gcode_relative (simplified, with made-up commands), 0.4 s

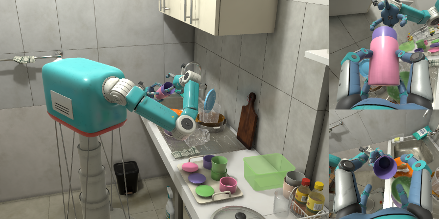R 455 -196 329, 28 87 -41, 32 -49 -81, 94, tips 0 -54 123, 54 0 123, 0 54 124, -54 0 123. L 481 -81 242, 17 -97 18, -96 -13 25, 65, tips 0 41 123, 40 0 122, 0 -38 123, -37 0 123. Base. Camera -841 -1371 921, 66 64 -39, 69 -72 0

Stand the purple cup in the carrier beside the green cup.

T1 G91 G1 X1.7 Y5.8 Z-2.9 A0.2 B-0.1 C-0.4 S94.1
T2 G91 G1 X0.0 Y0.0 Z0.0 A0.0 B0.0 C0.0 S50.0
T2 M100 (index) 0.5 0.0 0.9
T2 M100 (middle) -1.0 -0.1 0.1
